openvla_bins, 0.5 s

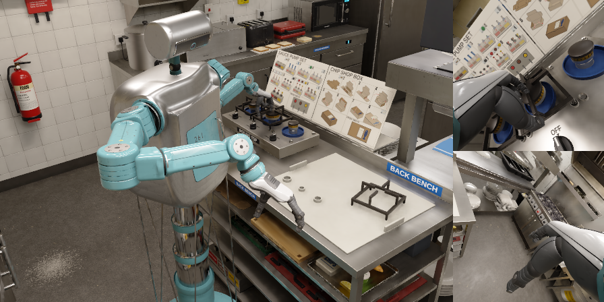R 133 177 1114, 5 88 47, 89 18 -43, 96, tips 15 -12 123, 21 106 124, 4 106 125. L 195 -201 2188, 8 87 49, -82 33 -47, 41, tips 15 -8 124, 15 -85 125, 6 -44 74. Base. Camera 1006, -5 -88 -47

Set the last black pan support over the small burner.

128 128 128 128 128 128 255 128 128 128 128 128 128 128 128 128 141 114 104 128 137 133 113 128 128 128 128 127 128 128 128 128 128 128 128
